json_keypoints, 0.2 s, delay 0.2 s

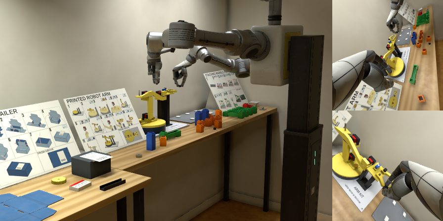R 643 -61 253, 0 -2 -100, 96 29 -1, 3, tips 16 37 134, 17 63 136, 7 49 68, -11 46 60. L 532 315 322, 0 0 -100, -67 74 0, 20, tips 16 -32 134, 25 -68 135, 7 -69 135, -11 -44 71. Base. Camera -759 2057 604, 57 -80 -20, -82 -58 0
{"right": {"points": [643.4, -59.0, 373.0, 632.1, -64.4, 253.1, 653.7, -57.9, 252.9], "thumb": [16.3, 37.2, 134.2], "index": [16.9, 63.3, 135.7], "middle": [7.3, 48.6, 67.9], "ring": [-10.7, 46.2, 60.2]}, "left": {"points": [532.9, 315.2, 441.6, 519.1, 330.2, 321.7, 545.8, 300.5, 321.5], "thumb": [15.6, -32.3, 134.1], "index": [25.4, -68.2, 135.2], "middle": [6.8, -68.7, 135.4], "ring": [-11.2, -43.6, 71.1]}, "base": [0.0, 0.0, 0.000]}

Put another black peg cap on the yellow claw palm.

{"right": {"points": [678.4, -16.4, 380.0, 669.9, -21.3, 260.0, 687.5, -11.9, 260.1], "thumb": [18.2, 54.8, 128.0], "index": [20.3, 45.6, 129.0], "middle": [7.2, 48.6, 67.8], "ring": [-10.7, 45.4, 60.8]}, "left": {"points": [533.0, 315.3, 441.5, 519.2, 330.4, 321.6, 545.9, 300.6, 321.5], "thumb": [15.4, -31.6, 134.1], "ring": [-11.1, -43.5, 70.6]}}
